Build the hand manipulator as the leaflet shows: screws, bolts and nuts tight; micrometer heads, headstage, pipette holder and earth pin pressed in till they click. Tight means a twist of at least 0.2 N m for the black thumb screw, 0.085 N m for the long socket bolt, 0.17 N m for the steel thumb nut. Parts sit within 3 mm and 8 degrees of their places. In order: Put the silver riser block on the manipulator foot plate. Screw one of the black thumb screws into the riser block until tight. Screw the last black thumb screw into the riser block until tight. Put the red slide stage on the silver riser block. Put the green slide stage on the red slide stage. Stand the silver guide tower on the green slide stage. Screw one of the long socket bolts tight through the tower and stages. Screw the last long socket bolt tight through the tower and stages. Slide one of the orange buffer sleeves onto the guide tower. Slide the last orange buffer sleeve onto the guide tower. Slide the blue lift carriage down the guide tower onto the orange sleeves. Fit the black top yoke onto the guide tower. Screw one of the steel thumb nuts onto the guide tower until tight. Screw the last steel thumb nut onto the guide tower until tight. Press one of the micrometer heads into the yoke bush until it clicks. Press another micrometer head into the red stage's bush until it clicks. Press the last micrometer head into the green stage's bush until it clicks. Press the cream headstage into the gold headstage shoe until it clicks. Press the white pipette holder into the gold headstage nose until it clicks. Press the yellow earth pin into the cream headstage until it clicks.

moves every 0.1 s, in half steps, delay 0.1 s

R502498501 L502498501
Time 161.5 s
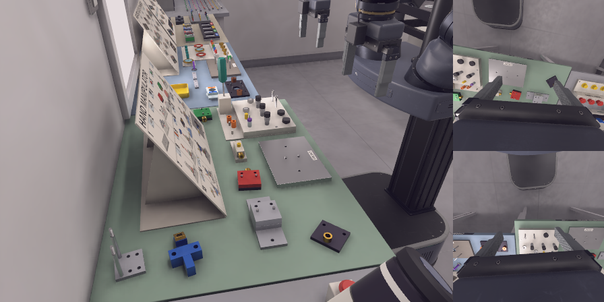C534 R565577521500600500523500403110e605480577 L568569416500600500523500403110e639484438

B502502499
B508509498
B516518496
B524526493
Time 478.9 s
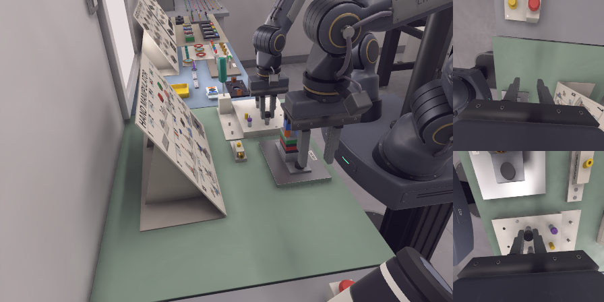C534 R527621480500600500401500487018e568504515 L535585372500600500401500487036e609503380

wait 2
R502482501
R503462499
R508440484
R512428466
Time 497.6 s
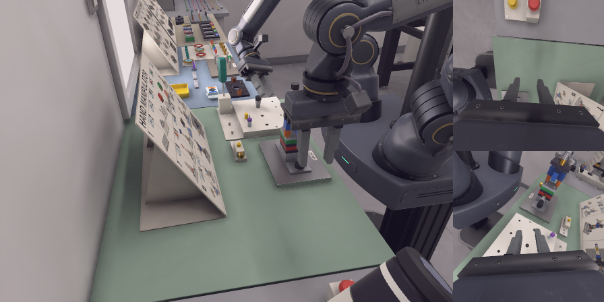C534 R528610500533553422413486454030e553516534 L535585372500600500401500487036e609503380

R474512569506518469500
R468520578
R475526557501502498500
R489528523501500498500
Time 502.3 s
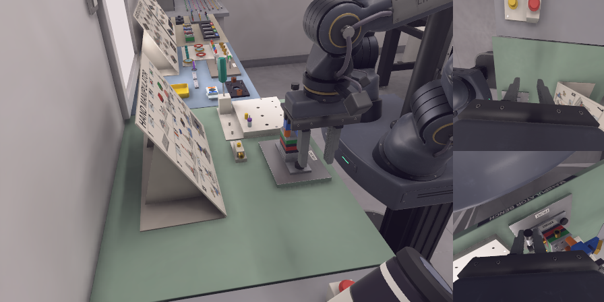C534 R558616451461590480498477403017e598499504 L535585372500600500401500487036e609503380

R528498436542476524500
R507500457528484516500
R495500482514492507500
R497498496504498502500
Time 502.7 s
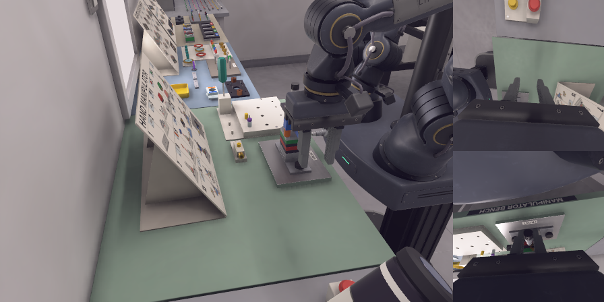C534 R561615441450587495512501401017e602501488 L535585372500600500401500487036e609503380

R501498503
hold
hold
hold
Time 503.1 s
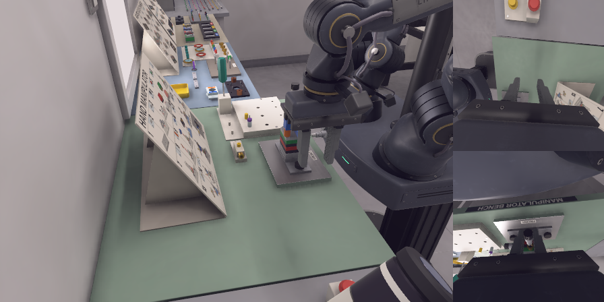C534 R561615441450587495512501401017e602501488 L535585372500600501401500487036e609503380

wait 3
R499498502
hold
hold
R501500503
hold
hold
R496500500
R491500500
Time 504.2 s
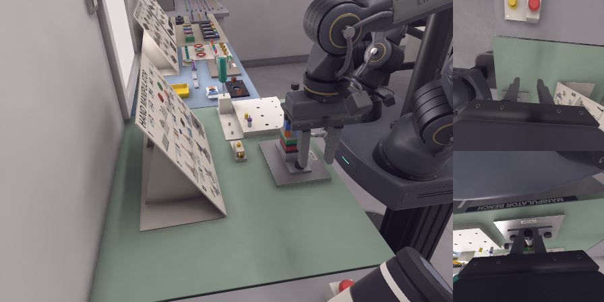C534 R561615441450587495512501401017e602501488 L535585372500600501401500487036e609503380

R489500499
R491498500
R491498500501498503500
R489498499
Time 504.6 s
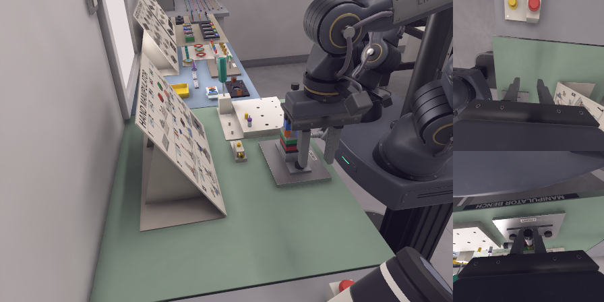C534 R559616440451587495512501401017e601501487 L535585372500600500401500487036e609503380

R487498498499500502500
L499500502
hold
hold
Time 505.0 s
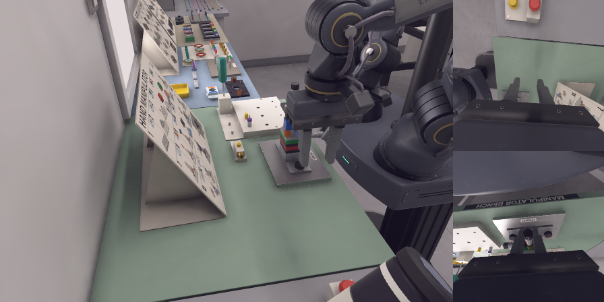C534 R559616440451587495512501401017e601501487 L535585372500600500401500487036e609503380

R494498499
R498498499
hold
R498498499
hold
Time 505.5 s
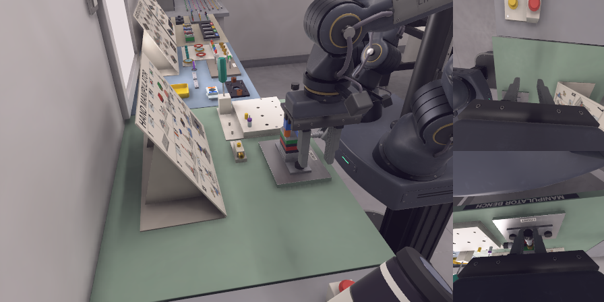C534 R559616440451587495512501401017e601501487 L535585372500600500401500487036e609503380

R498500499
hold
R497500501
R496500503
hold
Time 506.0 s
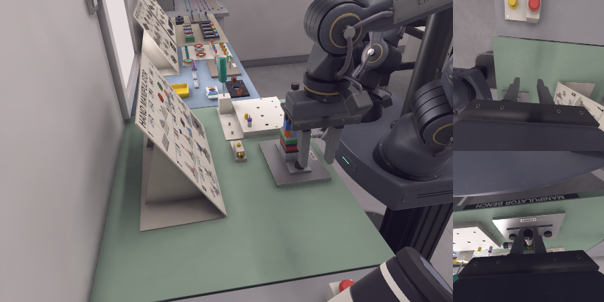C534 R559616440450587495512501401017e602501487 L535585372500600501401500487036e609503380

R496498503
hold
R496496503
hold
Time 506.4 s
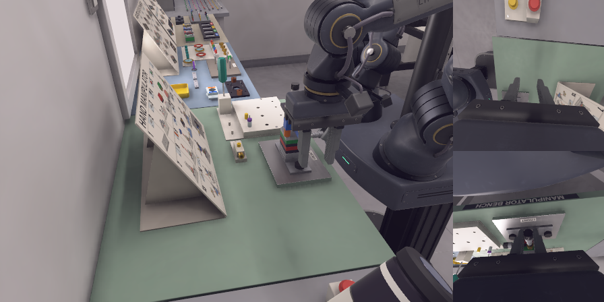C534 R559616440451587494512501401017e601501488 L535585372500600501401500487036e609503380

R496496500
R496498498
hold
hold
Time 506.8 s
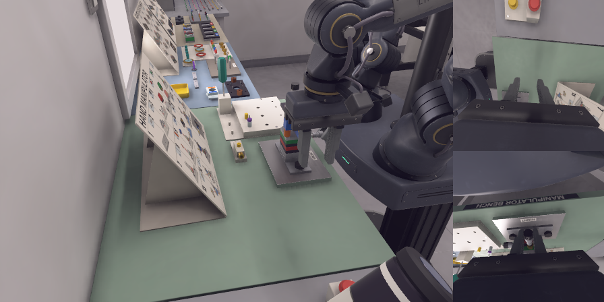C534 R559615440451587495512501401017e601501487 L535585372500600500401500487036e609503380

hold
R496500500
R491500500
R489500499
hold
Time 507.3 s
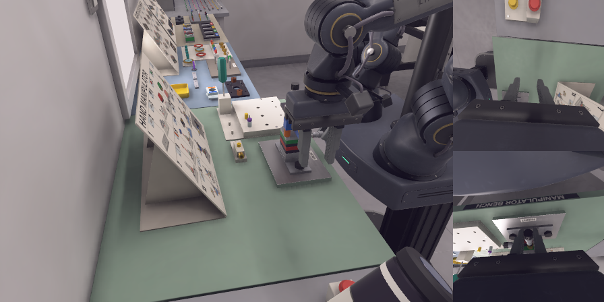C534 R559615440451587495512501401017e601501487 L535585372500600500401500487036e609503380

hold
R499500502
R508500502
R513500502
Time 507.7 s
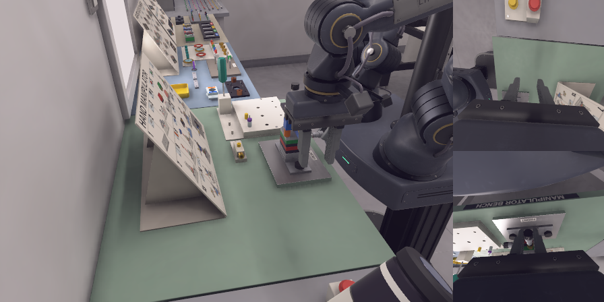C534 R559616440450586495512501401017e602501487 L535585372500600501401500487036e609503380

R513498502
R507498503
hold
hold
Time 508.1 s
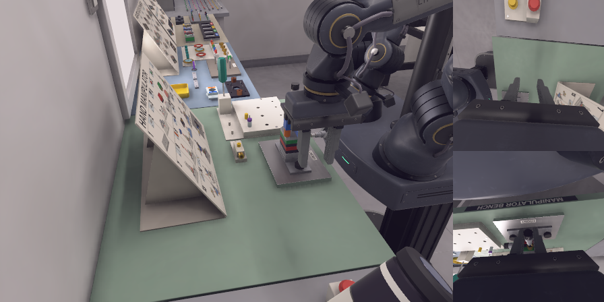C534 R561615441450586495512501401017e603501488 L535585372500600501401500487036e609503380

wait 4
R496500500
R491500500
R491498500
R491498500
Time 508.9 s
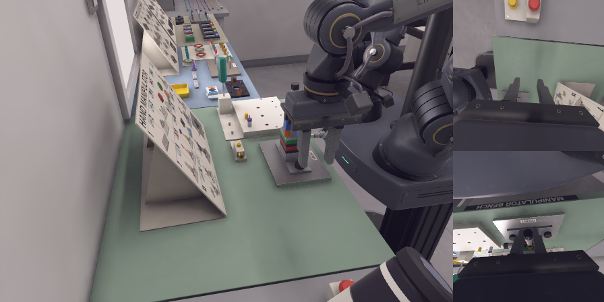C534 R559616440450587495512501401017e602501487 L535585372500600501401500487036e609503380

R491498500
R491500500
R493500501500500500500
hold
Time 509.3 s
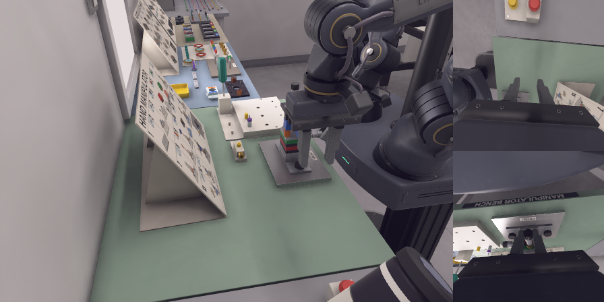C534 R558615440450586495512501401017e601501487 L535585372500600501401500487036e609503380

hold
hold
R491500500
R487500500
R482500500
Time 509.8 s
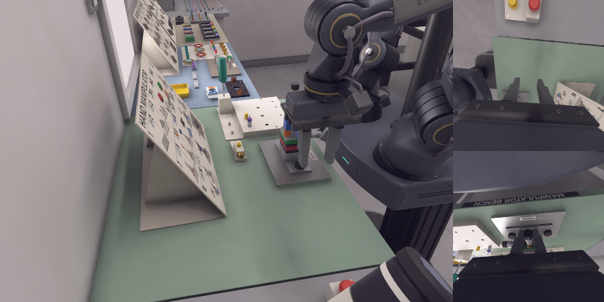C534 R557615440451587495512501401017e600501487 L535585372500600500401500487036e609503380

R479500499
hold
hold
hold
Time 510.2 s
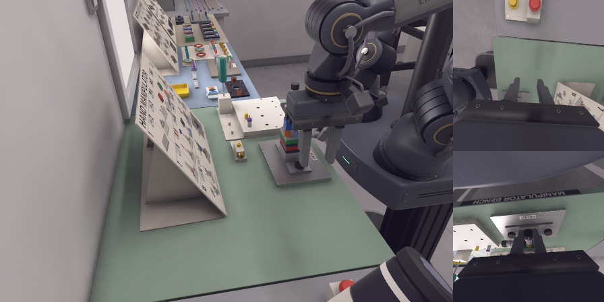C534 R556615440451587495512501401017e599501487 L536585372500600500401500487036e609503380

R495500502
R503500504
R505500503
hold
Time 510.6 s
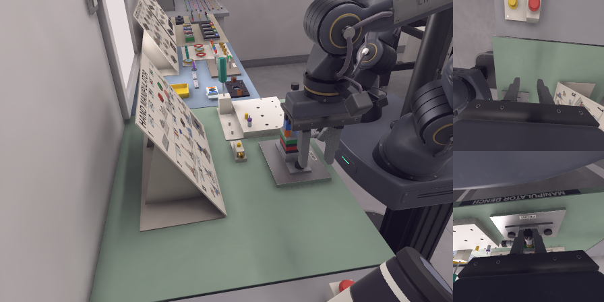C534 R556615440450587494512501401017e600501487 L535585372500600501401500487036e609503380

hold
R504500502500500500510
hold
hold
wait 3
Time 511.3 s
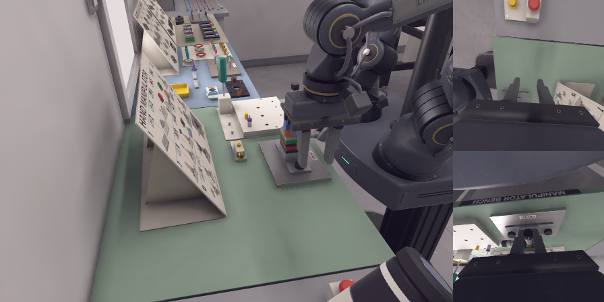C534 R556615440450586495512501401027e601501486 L535585372500600501401500487036e609503380

hold
hold
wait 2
R514476504 L492508525
R523454511 L481518553
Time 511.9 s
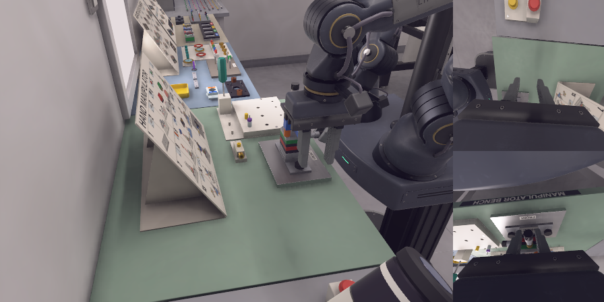C534 R557614440450586495512501401027e601501489 L534586374500600501401500487036e609503380

R515450538498504495500 L470528581
R498458570497508488503 L463534597e446496525
R479468594496510485500 L458540606
R468474609497512483504 L457540613
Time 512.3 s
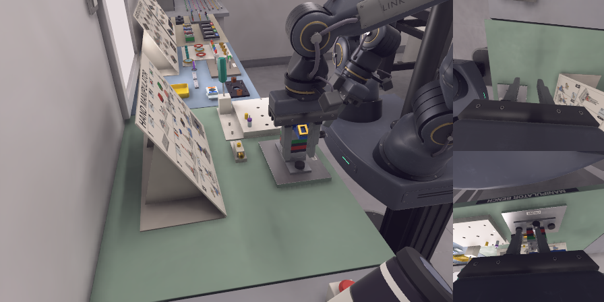C534 R558605450455589495509498400027e596498512 L528592390500600500401500487036e597503385

R466478612497512483500 L458540611
R466478614497514483500 L458540611499500502500
R466478614500514482500 L460540607
R466476612500514482503 L460540607
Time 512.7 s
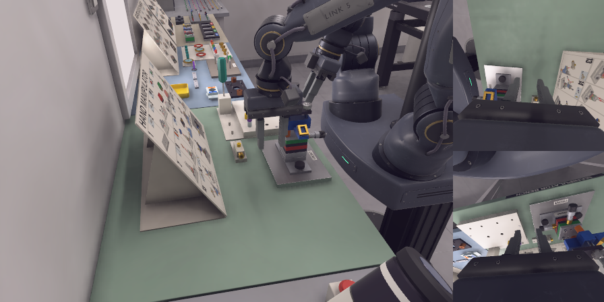C534 R551600474467594495499495400031e595506542 L518602414500600499401500487036e582505395

R466474614500514482500e530558605 L457540608
R466476614501514485500e533556584 L457540608
R465476616501514483500e534546563 L456540610
R466474614501516483504e532532540 L462540604
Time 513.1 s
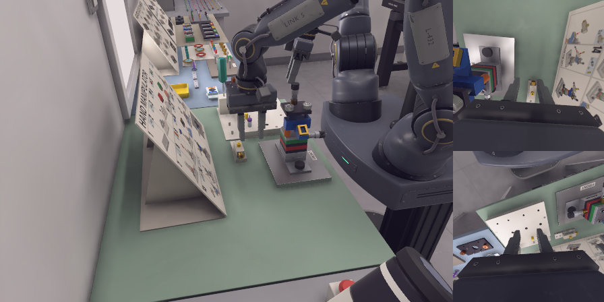C534 R542595501481598497487494401034e602518561 L508612440500600499401500487036e567511410

R466474612503514484500e525520521 L474544574
R466474614503514484500e519508507 L484548543
R466474608503514484500e507496494 L495528515
R468474600505514485500e495488487 L499508502
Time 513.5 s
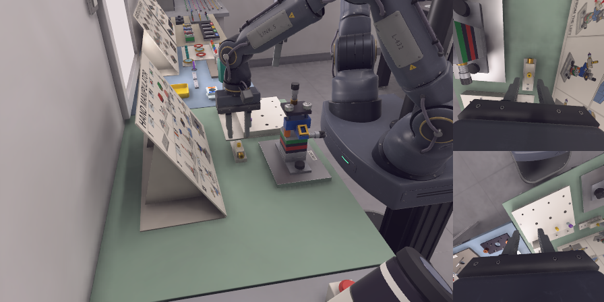C534 R536591522492600498478496402038e606521564 L504620451500600499401500487036e559517419

R476480579505510489500
R483486554503508493500
R492490527
hold
